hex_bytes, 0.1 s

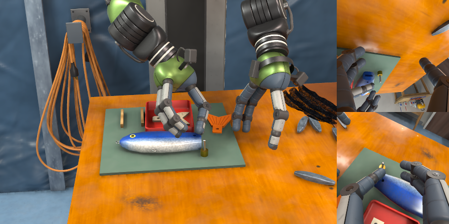R 27 457 815, 21 60 -77, -84 -28 -46, 26, tips 0 -22 145, 12 21 147, -12 21 147. L 155 468 807, -22 93 -30, 35 -21 -91, 100, tips 0 59 145, 12 -58 146, -12 -58 146. Camera 516, -1 46 89, 100 3 0

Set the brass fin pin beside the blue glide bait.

7FB804823800800800CAF800800800800800800800800800800800800800800800348800800800800800800800800800
